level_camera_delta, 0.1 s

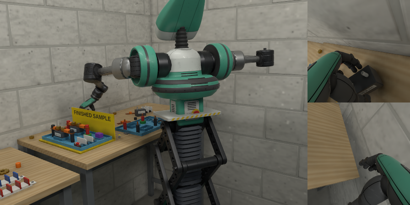R 335 310 1933, 0 100 0, -20 0 98, 96, tips 15 -12 123, 21 106 124, 4 106 125, -13 107 122, -28 104 102. L -442 458 1800, 0 100 0, 97 0 23, 59, tips 15 -9 125, 24 -83 125, 6 -83 126, -10 -40 66, -22 -39 59. Base. Camera 502, -1 20 98, 100 3 0

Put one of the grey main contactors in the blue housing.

R500500500 L500504500t500500500i500500500m500500500r500500500l500500500 B500500500
